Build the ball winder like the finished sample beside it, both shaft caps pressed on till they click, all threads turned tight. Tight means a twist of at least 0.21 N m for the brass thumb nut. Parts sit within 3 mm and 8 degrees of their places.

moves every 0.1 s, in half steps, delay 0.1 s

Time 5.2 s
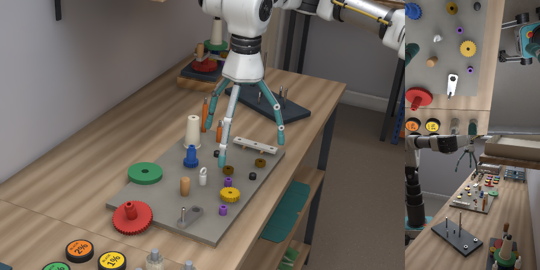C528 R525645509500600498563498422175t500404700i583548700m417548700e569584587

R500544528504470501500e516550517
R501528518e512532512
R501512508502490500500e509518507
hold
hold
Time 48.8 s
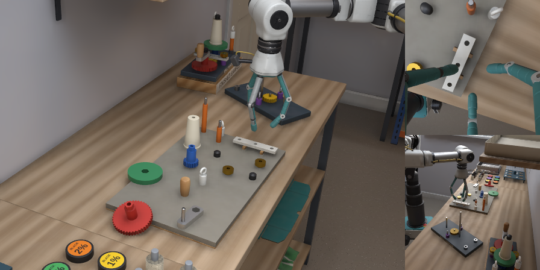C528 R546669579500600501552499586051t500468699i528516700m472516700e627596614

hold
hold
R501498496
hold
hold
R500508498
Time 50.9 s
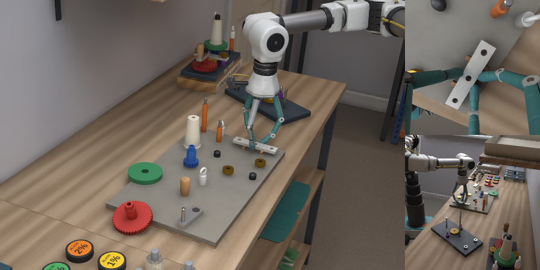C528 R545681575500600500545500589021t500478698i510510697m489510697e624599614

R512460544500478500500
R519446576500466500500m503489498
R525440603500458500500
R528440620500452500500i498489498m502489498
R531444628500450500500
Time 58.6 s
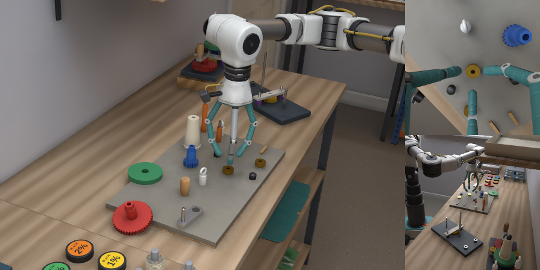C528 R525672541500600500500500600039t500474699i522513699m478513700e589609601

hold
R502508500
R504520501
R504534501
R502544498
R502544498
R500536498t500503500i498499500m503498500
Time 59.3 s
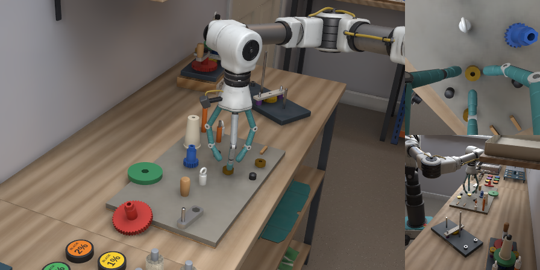C528 R525675541500600500500500600039t500474699i523513699m478513700e590610601

R500522498t500505500i496498500m505497500
R503512496t500505500
Rt500505500i496498500m505497500
Rt500505500i496498500m504498500
Ri496498500
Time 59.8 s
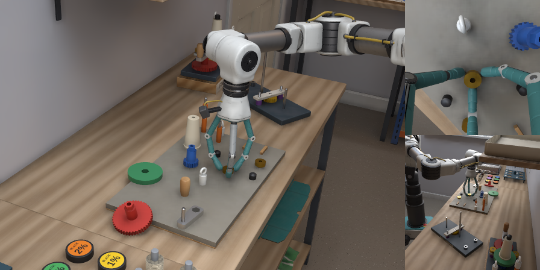C528 R525682541500600500500500600028t500480699i518511699m483510700e591612601

Rt500503499i496498499m504497498
Rt500507498i491494497m511493496
Rt500511496i485491494m516490494
R503490507t500511496
R507480519i486493495
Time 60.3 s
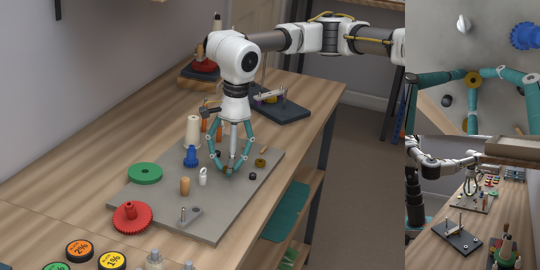C528 R525682541500600500500500600022t500483699i516509699m485509699e591612601

R513468546m515491494
R523460576e561466536
R531458604
R536460621
R539462627
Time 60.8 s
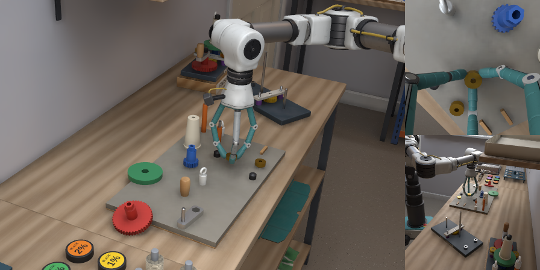C528 R528677552500600500500500600021t500483699i516508699m486509699e598608606

R539464631
R539466631i485494495m515490494
R539468631
R539470631
R539472633
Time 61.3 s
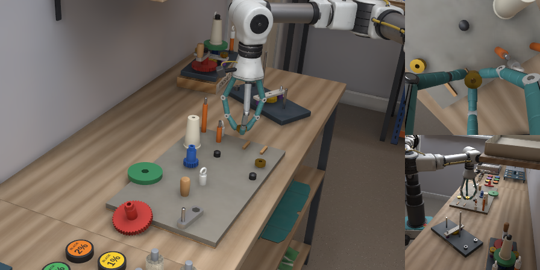C528 R535670578500600499500501600021t500483699i515509699m485509699e617601613

R541474634
R541474634502500500500
R541476634
R539478633
R539482633
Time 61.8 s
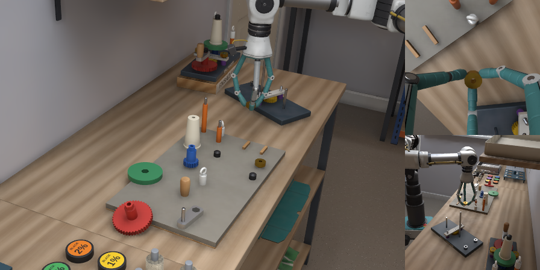C528 R543665605500600499500501600021t500483699i515509699m485509699e632596615

R540486636
R541496634
R539506627
R533520606
R525530577
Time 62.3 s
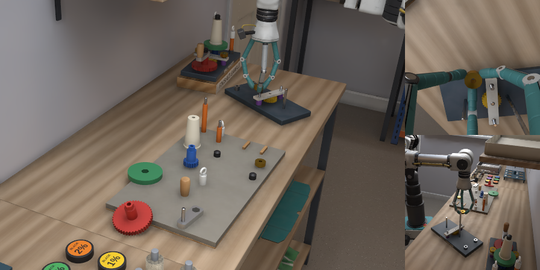C528 R550664633500600499500501600021t500483699i515509699m485509699e638593615

R515530545
R507520519
hold
R502500498502500500500
hold
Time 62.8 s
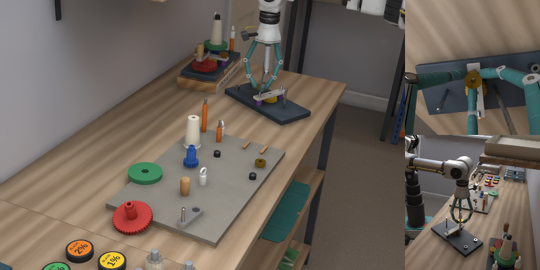C528 R553669643500600500500500600021t500483699i515509699m485509699e639594615

hold
R501498496
R499502496
R496506497502500500500
R498508498
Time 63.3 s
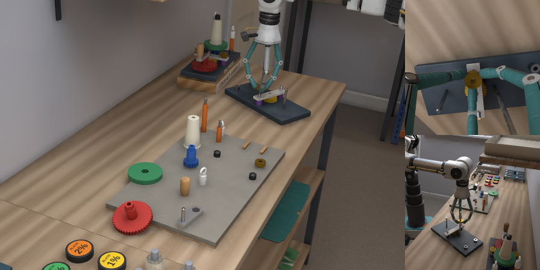C528 R553670643500600500500500600021t500483699i515509699m485509699e639594615

R500510498
R503510496
R503510496
R503510496500500500500t500509497m516492494
R502508498
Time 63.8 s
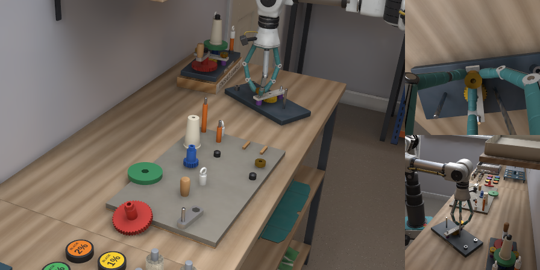C528 R553673643500600501500499600021t500483699i515509699m485509699e638594615

hold
hold
hold
R500498498498534500500t500510497i484492494m517490493
R500496498498566500500
R500496498498594500500i483493494
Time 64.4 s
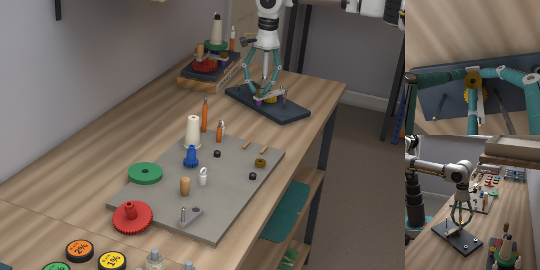C528 R553674643500600501503499600021t500483698i516509699m486509699e638594615

R502496498500604502500m517489493
R502496498500608502500
R502496498502598500500t500508498i487495496m513492495
R501496496510542498500t500503500i495498499m504497499
R501496492521476493500t500499500i500501500m499500500
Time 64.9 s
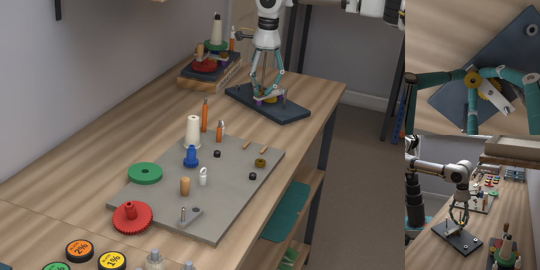C528 R553673643500600500565500576021t500483699i516508699m486509699e638594615

R500496490526424488500i501501500m499501500
R500498488527400484500t500499500i502501500m499502500
R499498492519390483500t500498500i502501500m499502500
R501498494509384481500i502501500m498502500
R501496496501380478500
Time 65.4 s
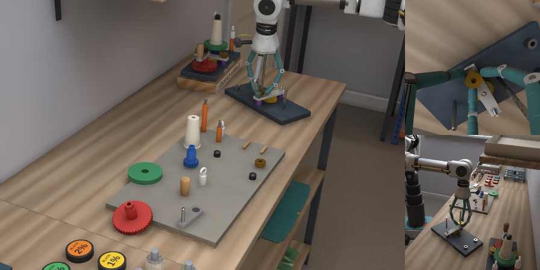C528 R553674643504599516530484594027t500481699i518510699m483511700e638594615

R502496498497380477500t500502500i498499500m502498500
R500496498497378477500t500504500i496498500m504497500
R502498498497384479500m504497500
R503496496496416485500t500499500i496498500m500500499
R501496496497452491500t500503499i496497498m506497498
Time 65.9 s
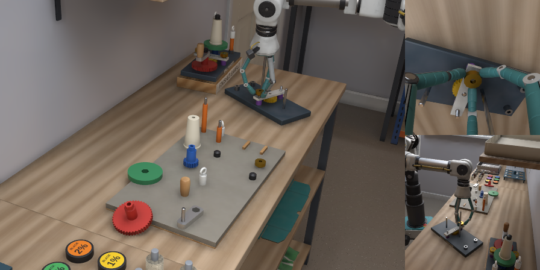C528 R553673643504598519450486585025t500482699i516510699m483509700e638594615

Rt500508498i491493496m511494496
Rt500509497i489492495m513493495
R503496496i489493496
Rm513493496
R502496498501524504500
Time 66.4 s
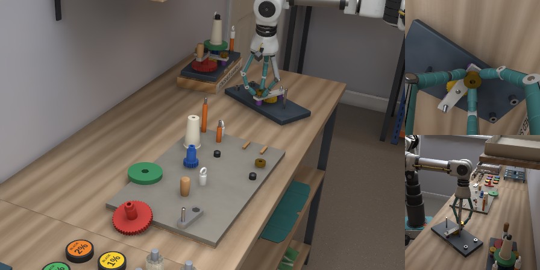C528 R553674643504598518432489573022t500483699i515510699m484509699e638594615

R502496498504568513500t500507498
R500496498505608519500
R501496496504632525500
R501496496506642527500
R501496496506646527500
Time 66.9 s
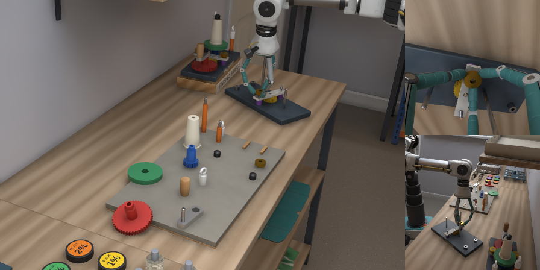C528 R553674643504598518473483595022t500483698i516509699m486510699e638594615

R500496498506646527500i487495496m510491496
R500496498506646529500
R500496498506648529500
R500498498506648529500t500510497i486492495m512489495
R500498498506648527500t500511497i485491494m513488494
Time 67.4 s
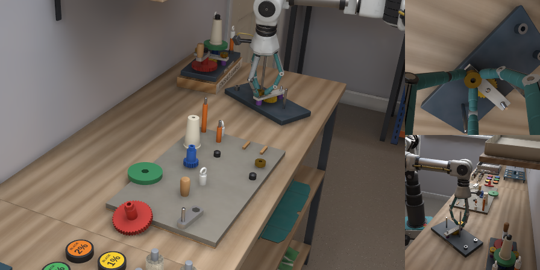C528 R553673643504598518568484571022t500483698i515510699m486510699e638594615

R500498498506648527500t500512496i484490493m514488494
R500498498506648527500
R500498498508648528500m512488495
R500498498508646528500m512487495
R500498498508646528500
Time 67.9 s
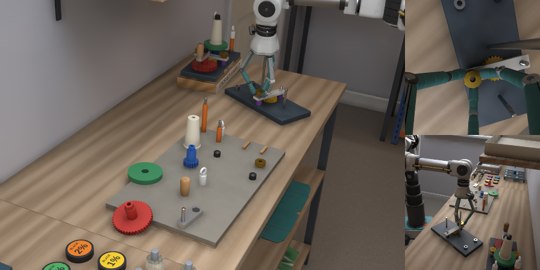C528 R553674643504598518598500478021t500483698i515509699m487509698e638595615

R500496498506646527500i483492494m511487496
R500496500506648529500
R500498500506648529500
R502498498508648528500
R502498498508648528500
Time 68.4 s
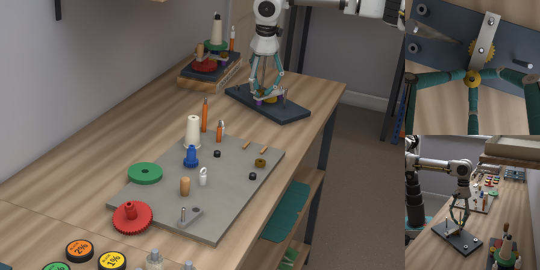C528 R553673643504598518532516407021t500482699i515509699m487509698e638594615

R502498498506648527500
R502498500506648527500i486492495m512487495
R502498500506646527500
R502498500506646527500i490492497m511488495
R502498500506648527500t500514496i489491496m513488494
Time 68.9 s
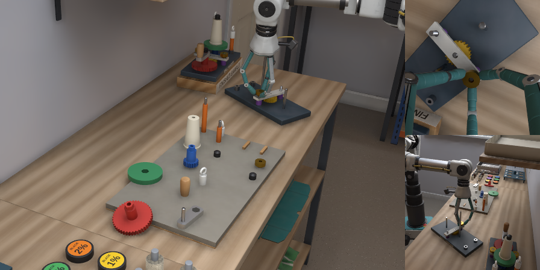C528 R553674643504598518435516425021t500482699i513510698m485508699e638595615

R502498498505600519500t500507498i494495498m507494497
R502498498502514502500t500499500i499500500m501500500
R502498498500432488500i501500500m499500500
R502498498497382477500t500498500i501500500m499500500
R502498498496362473500t500498500i502500500m498501500
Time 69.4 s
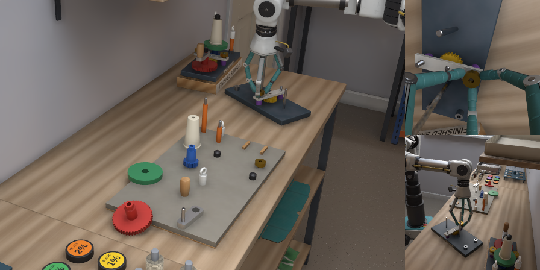C528 R552674643504598518408510463024t500480699i513512698m484508699e638595615

R502496498496354473500t500498500i502499500
R502496498494354473500t500499500
R503496496494352473500
R503496496494354473500
R501498496496352473500
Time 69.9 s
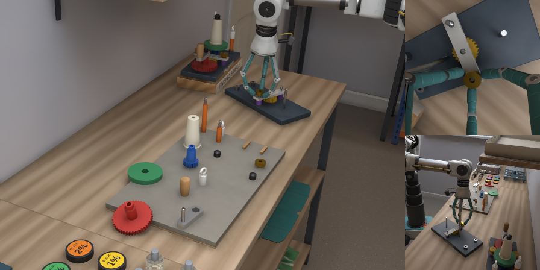C528 R553674643504598518472519406029t500478699i516512698m482509699e638595615

R500496498496352473500i502500500m498502500
R500496498496352473500
R502496498494354473500t500499500i502500501
R503498496494354473500i502500501m499501500
R503498496494354473500
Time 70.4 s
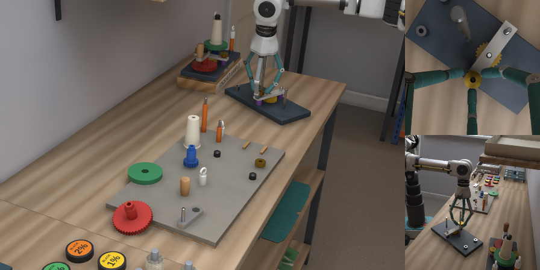C528 R553674643504598518568511427031t500478699i518512698m480511699e638595615

R503496496496352473500i501500500
R500496498496352473500
R500496498496352473500i501500500
R500496498494354473500
R502496498494354473500
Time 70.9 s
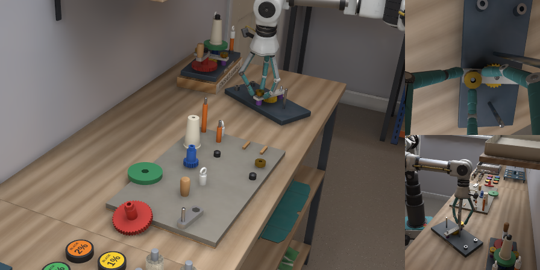C528 R553674643504598519595491529033t500477699i520512699m480511699e638595615

R502496498494354473500
R503498496494352473500
R503498496496352473500
R503498496496352473500
R502496498496354473500t500504500i496498500m504498500
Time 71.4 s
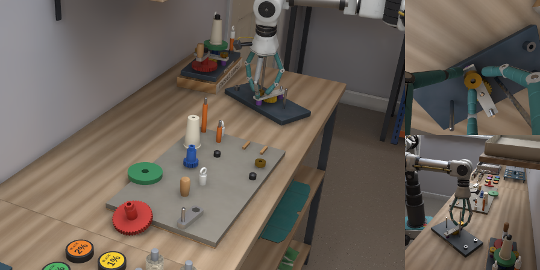C528 R553674643504598518533482593033t500477699i520511699m480511699e638595615

R500496498494354473500
R500496498495378477500i496498500m504498500
R500496498496420485500t500504500i496498500m504498500
Rt500500501i499499500m502499500
R502496498t500505499i494496498m508496498
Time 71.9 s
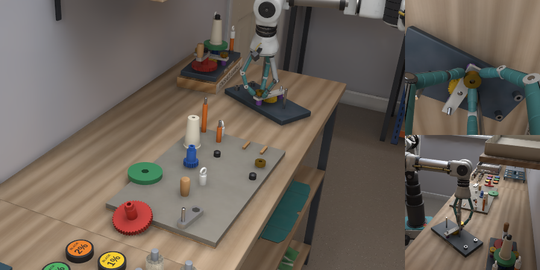C528 R553674643504598518437488577025t500481699i516509699m483509700e638595615

Rt500509496i489493495m513494495
Rt500512495i486491494m515493494
R501496496502506500500i486491494m515493494
R501496496503544509500t500511497
R501496496504588517500i485491494m515493494
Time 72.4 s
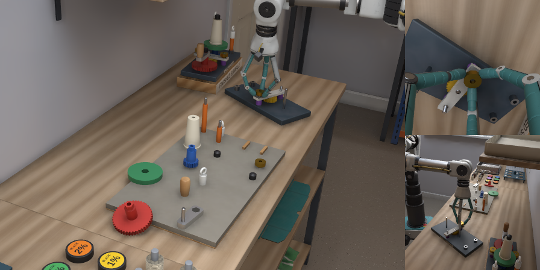C528 R553674644504598518433489573022t500482698i515509699m485508699e638595615

R503496496505624523500m516492494
R503496496506640527500i484491494
R501496496506644527500
R500496498506646527500t500511497
R500496498506646527500
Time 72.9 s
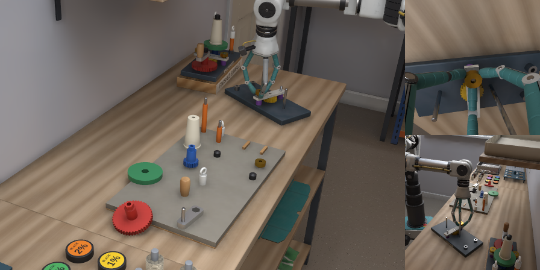C528 R553674643504598518493482598022t500482698i515508699m486509699e638595615

R500496498506648529500
R500496498506648529500
R500496498506648529500i482492493m513491495
R500496500506648527500
R502496500508648528500
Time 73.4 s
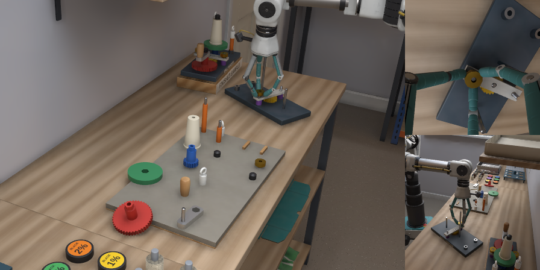C528 R553674643504598518587488547021t500483698i517508699m487509698e638595615

R502496498508648528500
R502496498508646528500
R502496500506646527500i481492493m512492496
R502496500506646527500
R502496498506648527500
